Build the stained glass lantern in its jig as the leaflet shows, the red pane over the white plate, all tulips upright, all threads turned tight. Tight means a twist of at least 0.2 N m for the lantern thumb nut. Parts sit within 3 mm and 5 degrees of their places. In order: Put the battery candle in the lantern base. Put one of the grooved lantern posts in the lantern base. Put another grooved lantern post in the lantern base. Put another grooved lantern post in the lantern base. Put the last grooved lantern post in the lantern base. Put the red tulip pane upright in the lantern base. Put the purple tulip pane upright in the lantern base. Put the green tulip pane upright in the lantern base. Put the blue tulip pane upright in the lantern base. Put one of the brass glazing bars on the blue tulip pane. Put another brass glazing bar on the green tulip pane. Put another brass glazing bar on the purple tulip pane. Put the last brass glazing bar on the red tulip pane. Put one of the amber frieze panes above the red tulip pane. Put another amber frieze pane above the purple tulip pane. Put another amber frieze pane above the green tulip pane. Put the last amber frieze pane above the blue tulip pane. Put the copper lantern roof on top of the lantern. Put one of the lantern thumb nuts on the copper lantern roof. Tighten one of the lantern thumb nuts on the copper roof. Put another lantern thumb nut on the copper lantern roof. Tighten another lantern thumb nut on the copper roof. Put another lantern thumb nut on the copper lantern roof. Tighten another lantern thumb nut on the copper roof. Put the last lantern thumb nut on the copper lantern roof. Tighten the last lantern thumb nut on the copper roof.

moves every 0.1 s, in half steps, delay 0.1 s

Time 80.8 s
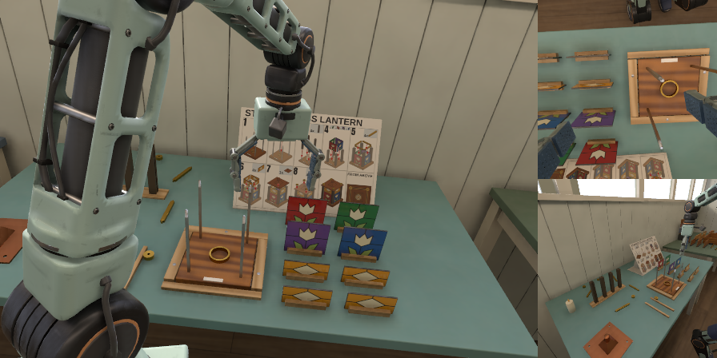C531 R509602416500600499401499485138e472501343

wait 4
R500498500
hold
hold
hold
B502502498
B507507493
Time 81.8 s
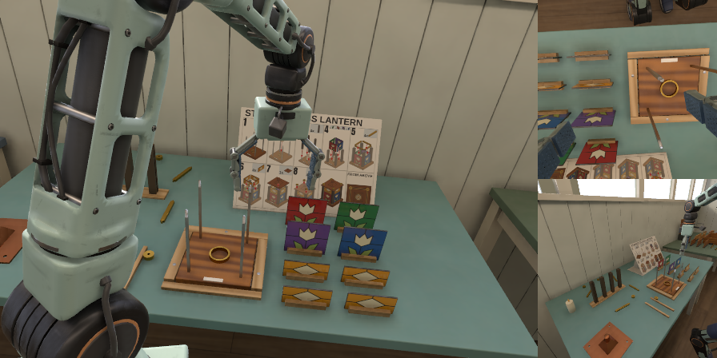C531 R509602416500600499401499485138e472501343

B515514485
B522521478
B528527473
B531529470
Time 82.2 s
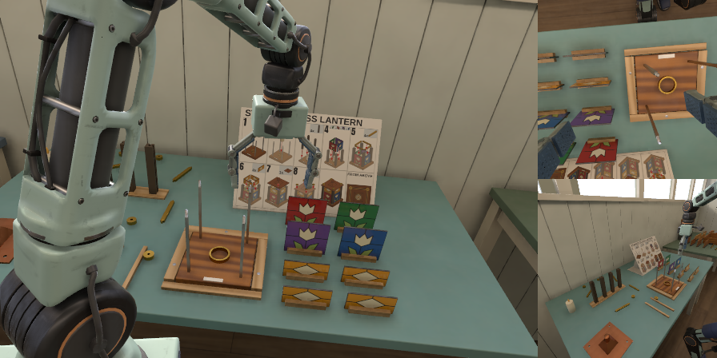C531 R507602418499600499401499489138e467501347

B534531467
B534532467
B532530469
B529527472
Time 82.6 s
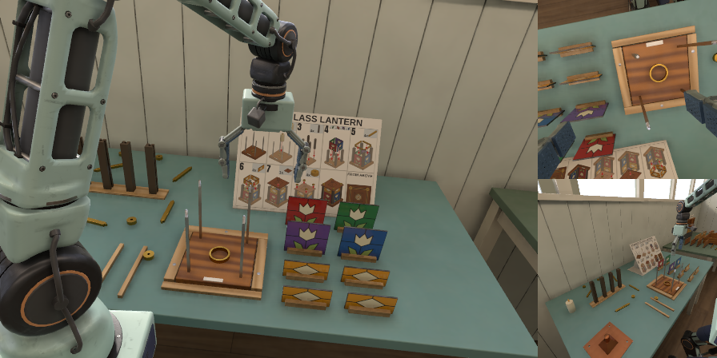C531 R502602426499600499400499499138e455501358

B523522477
B517516482
B510509490
hold
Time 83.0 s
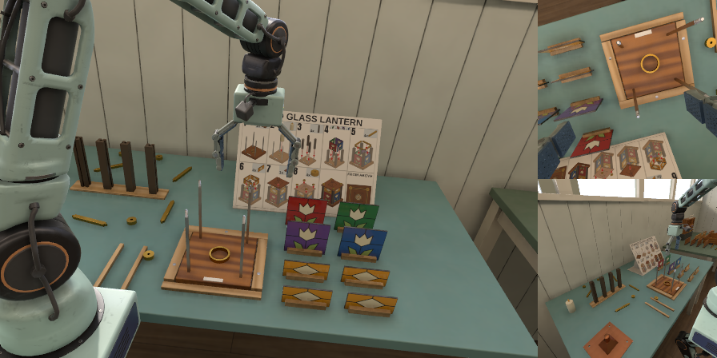C531 R499602431500600499400500506138e447501368

hold
hold
hold
hold
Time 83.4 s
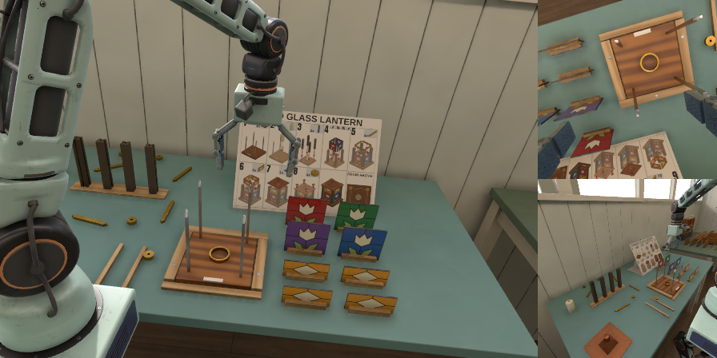C531 R499602432499600499400499507138e447501369

R491500505500500500460
R479500512500500500460
R458502521502498499460
R440502529503496501460
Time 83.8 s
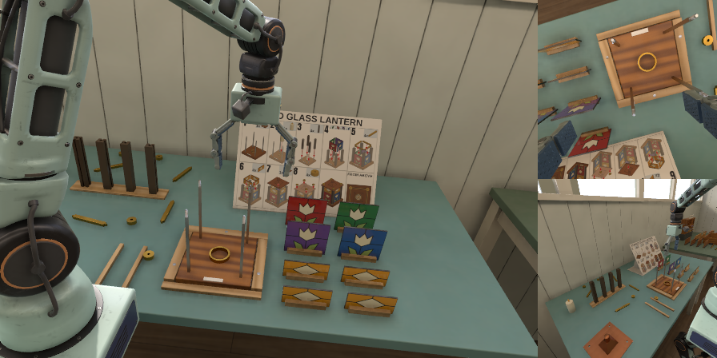C531 R497602433499600499400499507131e446500369

R422502538503496501460
R410504546503496501465
R403504549504496501500
R403504549504496501500
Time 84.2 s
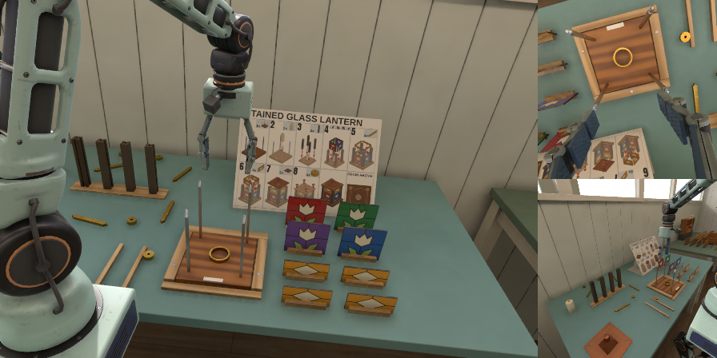C531 R480603441499600501400499504076e441499369

R404504548503494501500
R403506550503494503500
R403506550505496502500
R404504548504496501500
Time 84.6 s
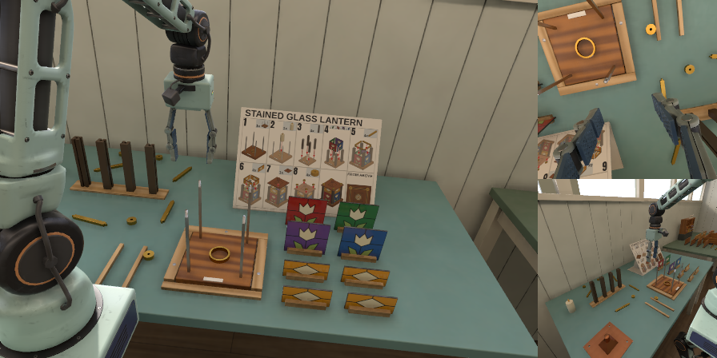C531 R459604452499600504400499500070e438499371

R401504549504496501500
R403506550505496502500
R404506548505494502500
R403506549
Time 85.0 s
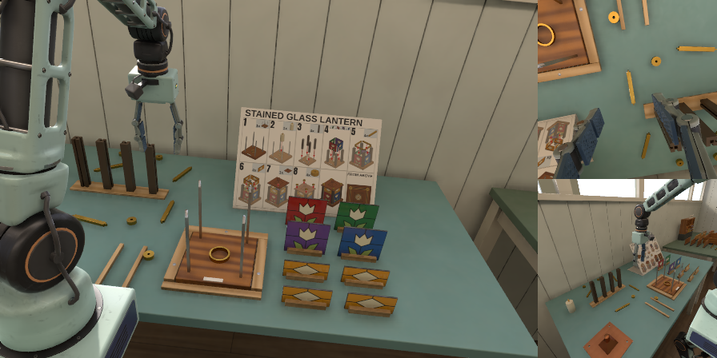C531 R438605462499600506400499497070e435501377

R401506549504496501500
R403508549504494501500
R403506549505494502500
R403506550505496502500
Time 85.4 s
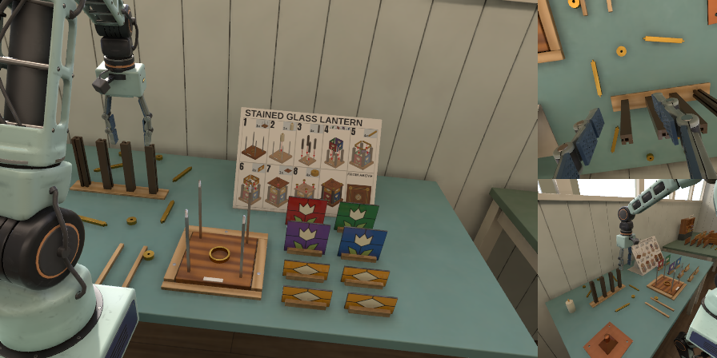C531 R416606473498600509400499493070e432504386

R404506548504496501500
R403506549504496501500e475530551
R404506548504494501500
R403506549506494500500
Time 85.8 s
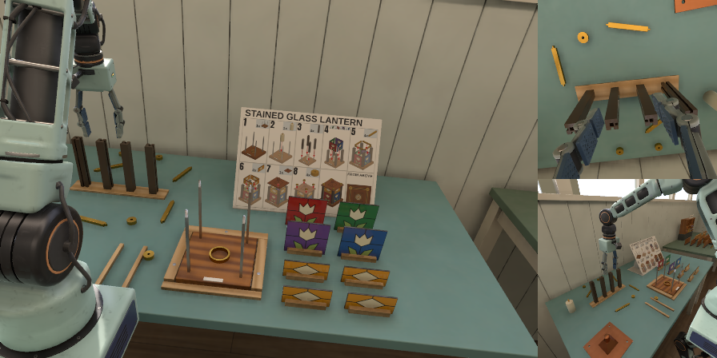C531 R395608484498599511400499490070e426510398

R404506548506496500500
R404506548505496502500
R405508550505496502500
R403510549505496502500
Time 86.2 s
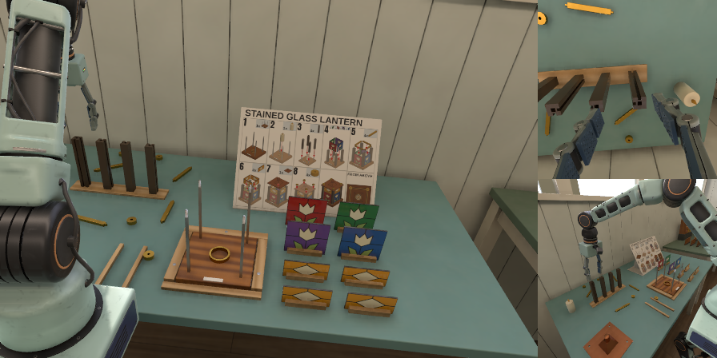C531 R373609494498599514401499486070e416520410

R406520545504496501500
R413532543504494501500
R421548542506496500500
R432558536506496500500
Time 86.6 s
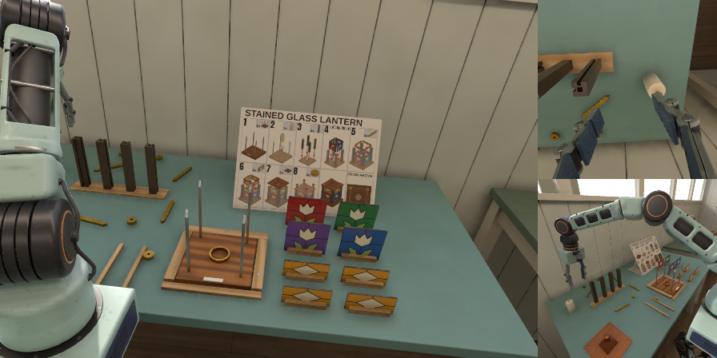C531 R353613504497599516401500483070e402535420

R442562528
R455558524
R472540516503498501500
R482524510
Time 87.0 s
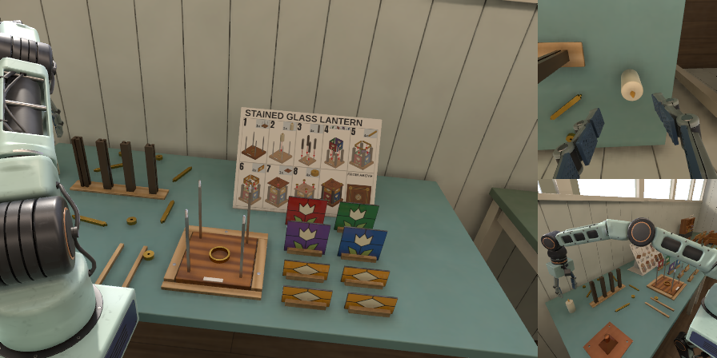C531 R340626511497598517402500481070e391553425

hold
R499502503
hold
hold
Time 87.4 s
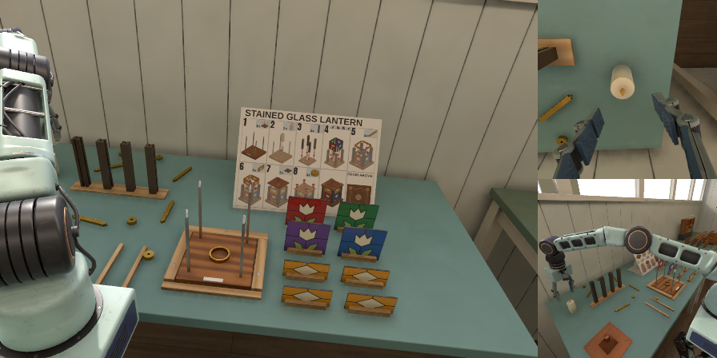C531 R338629512497598518402500481070e389557426

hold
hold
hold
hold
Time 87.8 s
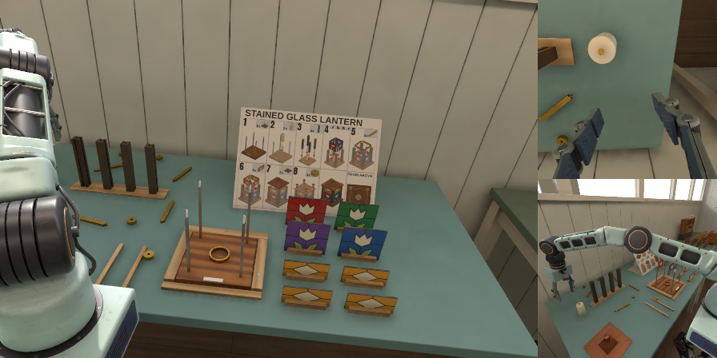C531 R338629512496598518402500481070e389556426

R503502490497500499500
R509502478495500498500
R516500461489500498500
R523500445485500499500
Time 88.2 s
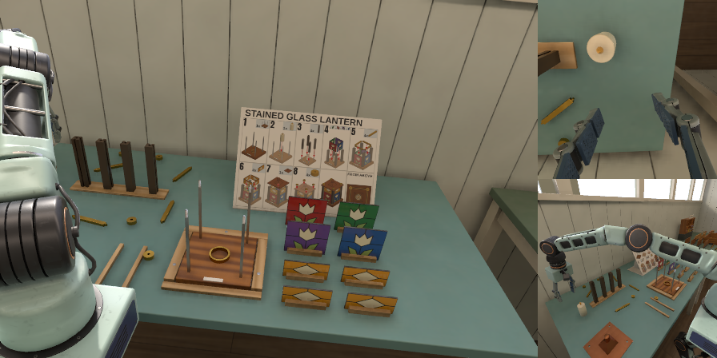C531 R339630510497599517402501481070e390554425

R526502440482500498500
R526502440482500496500
R520502453486500496500
R514500472491500499500
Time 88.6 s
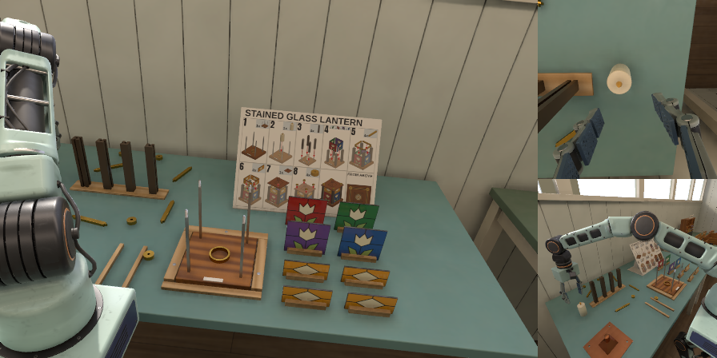C531 R344630498499600505402500481070e395545424

R506500487494500500500
R501502496
hold
hold
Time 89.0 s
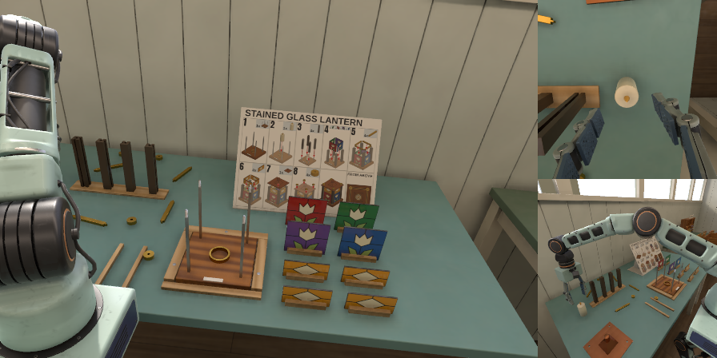C531 R346630494499600500402500481070e397544423

R500510500
R502524499499500498500
R501540497
R499552498e504518511
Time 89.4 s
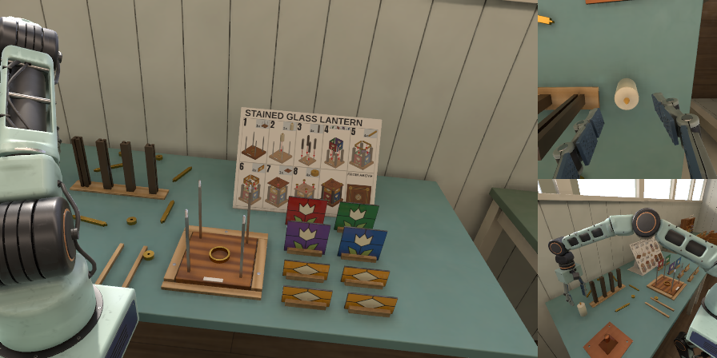C531 R346633494500600500402500481070e396545424

R500554500
R501548502
R500534500
R499524498
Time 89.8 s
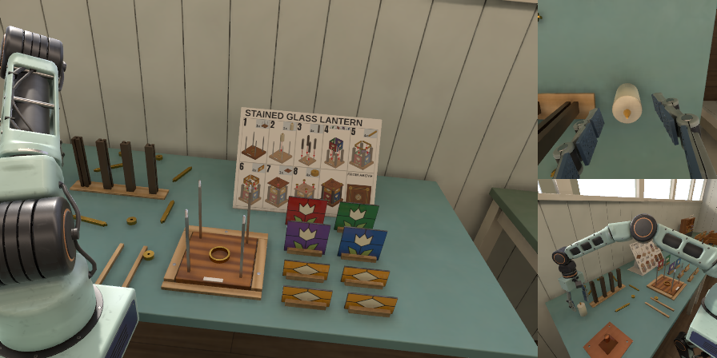C531 R346643493500600500402500481070e396549426

R502510499
R500504500
hold
R500500500500500500460
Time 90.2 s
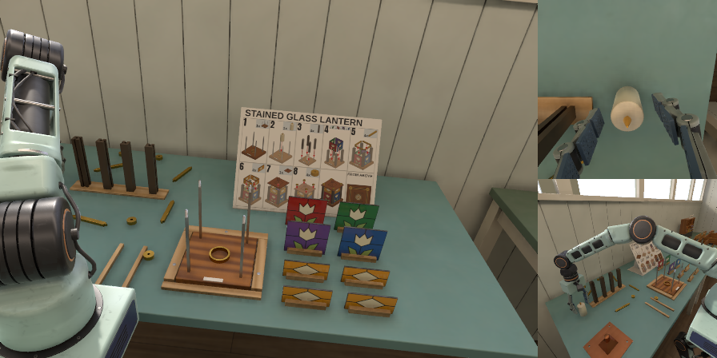C531 R346647493500600500402500481070e396550426

R500498500500500500460
R500498500500500500460
R500500500500500500460
R500500500500500500460
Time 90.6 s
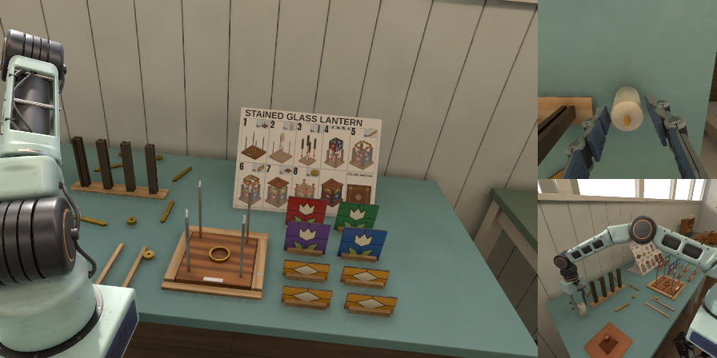C531 R346647493500600500402500481044e396550426

R500500500500500500490
R500500500500500500490
R500500500500500500490
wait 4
R500492500
R502478499
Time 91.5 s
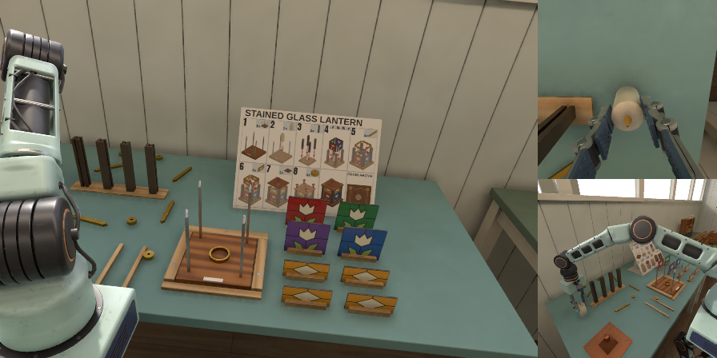C531 R346647493500600500402500480038e396550426

R506456498500502500500
R511438494
R518418490500502500500
R523406488498504501500
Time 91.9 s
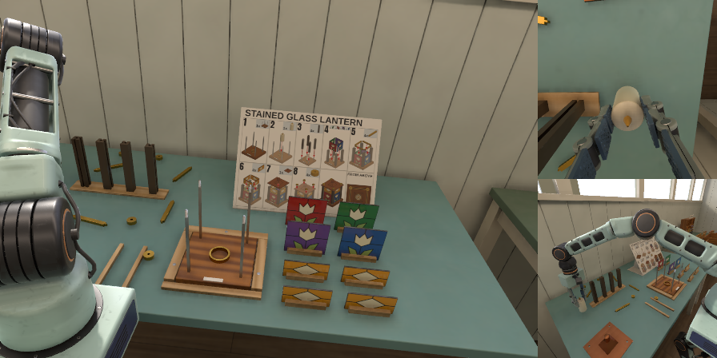C531 R347636492500600500402500481038e398545424

R527396486498506501500
R528396484
R532400483499504498500
R540408480499506498500
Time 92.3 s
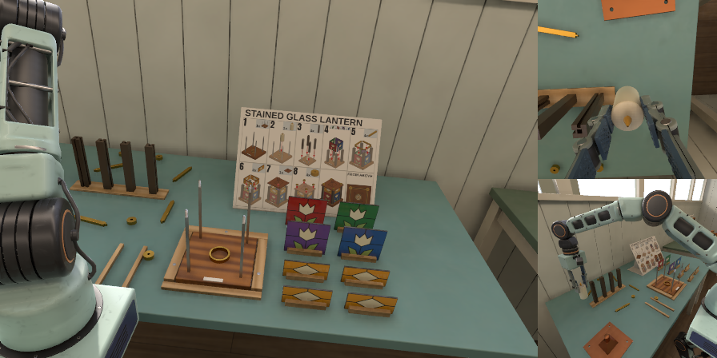C531 R354613489500600500401500485038e403533418

R552424473497510499500
R567440466498512501500
R579464460500514500500
R590478454499514498500
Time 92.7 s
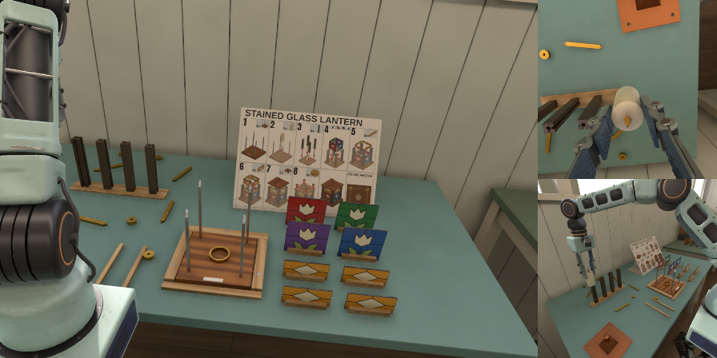C531 R366598483500600500400500492038e410521409

R597486451497516499500e555448439
R599490451498516501500e551454438
R599494449498516501500e540460433
R599492449497518499500e531464432
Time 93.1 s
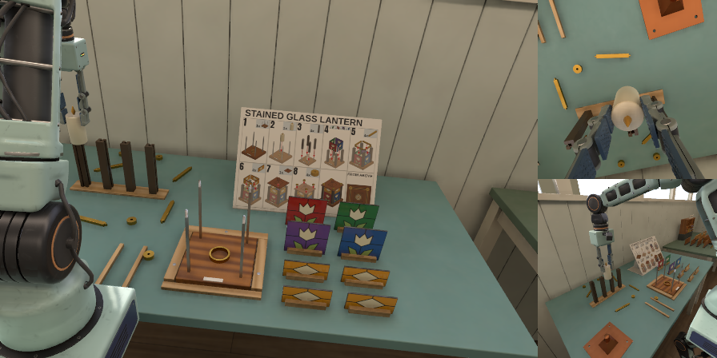C531 R388595472499600500400499504038e422509395

R597492451499516498500
R599492451499516498500
R601492448497516499500
R599490451497516499500
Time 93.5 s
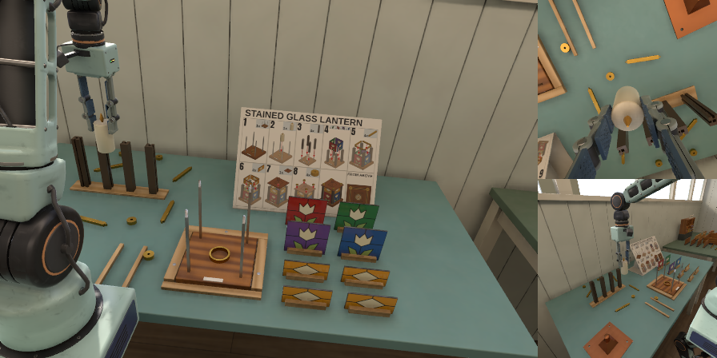C531 R409594461500600500401500517038e428501379

R599492451497518499500
R599492449497518499500
R597492451499516498500
R599492451500516500500
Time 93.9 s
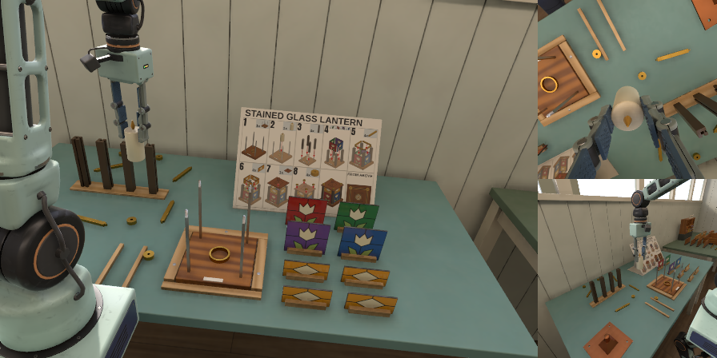C531 R431592450499600500405500530038e429498367

R599494449500516500500
R597496450497516499500
R597500451497516499500
R596506452497516499500
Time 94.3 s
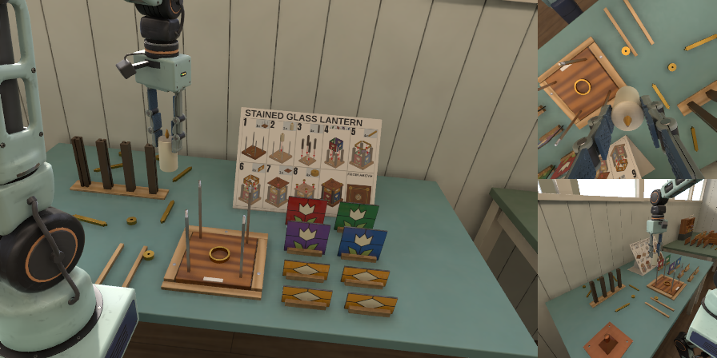C531 R453591439499600500409499541038e429496358

R594522453499516498500
R587538457499514498500
R574556464499512498500
R560572471499510498500
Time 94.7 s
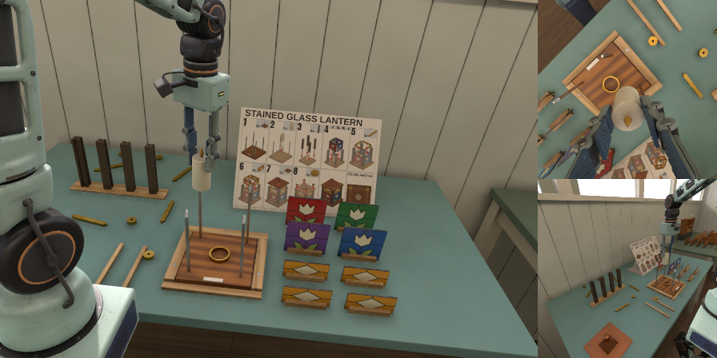C531 R472597429498600500414499551038e431496358

R542584479499508498500
R527588486499504498500
R515592495
R504592499
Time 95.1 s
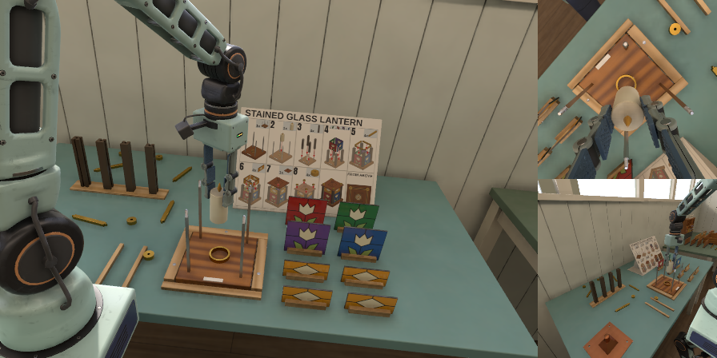C531 R481616425499600499417499555038e437498364

R498580501
R498564501
R498546501
R500530500
